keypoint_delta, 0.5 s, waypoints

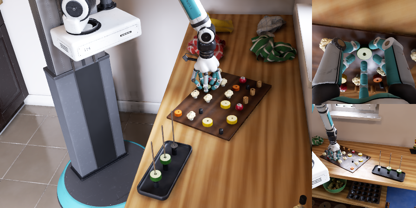R 143 944 1399, 0 100 0, 99 0 14, 43, tips 0 -29 147, 29 -9 146, 18 24 146, -18 24 147, -29 -10 146. Base. Camera 1797, -5 59 81, 100 8 0

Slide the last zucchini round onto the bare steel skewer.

R499508501524499503475499496t500505499i491503500m499497500r504495500l508503500 B500500500
